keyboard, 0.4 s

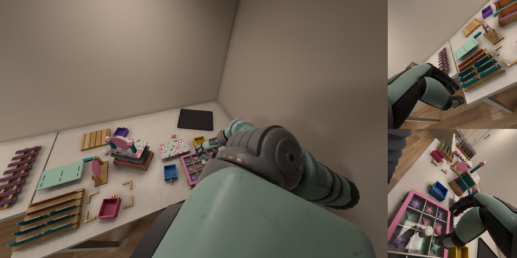R 83 516 306, -5 100 3, -100 -5 3, 53, tips 12 7 104, 18 72 106, 3 72 105. L -467 442 -76, 0 100 0, 59 0 -80, 14, tips 13 -26 105, 17 -52 106, 3 -52 106. Base. Head -59 46. Camera 638, 4 74 67, 100 -5 0

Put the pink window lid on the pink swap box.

R> a1 r12 l1
